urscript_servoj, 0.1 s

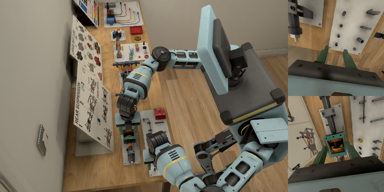R joints 133 3 -104 65 -74 83 -32, 586 3 94, 0 -1 -100, -100 -1 0, 59. L joints 122 43 -94 112 -90 87 -21, 477 182 51, 0 0 -100, -100 -1 0, 46. Torso joints 347. Base. Camera 603 755 1147, -8 -68 -73, -99 12 0
servoj([2.3189, 0.0599, -1.8198, 1.1329, -1.2943, 1.4531, -0.5513]) # right
rq_move(118) # right
servoj([2.1372, 0.7527, -1.6372, 1.9530, -1.5775, 1.5140, -0.3635]) # left
rq_move(148) # left
set_torso([0.347])
set_base([0.000, 0.000, 0.0000])

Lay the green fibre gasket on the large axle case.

servoj([2.3073, 0.0567, -1.8185, 1.1263, -1.2914, 1.4497, -0.5549]) # right
rq_move(132) # right
